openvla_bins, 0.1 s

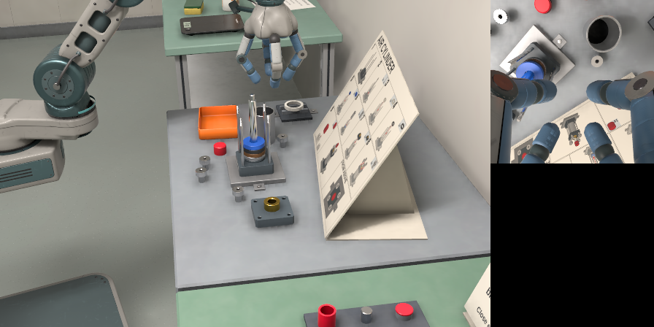R 58 -192 1433, 4 86 51, 99 -10 8, 47, tips 0 -34 157, 33 0 157, 0 32 157, -32 0 157. Base. Camera 767, -4 -86 -51

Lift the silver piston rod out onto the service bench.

120 133 118 128 128 128 66 128 129 128 127 128 128 128 127 128 129 128 128 128 128 128
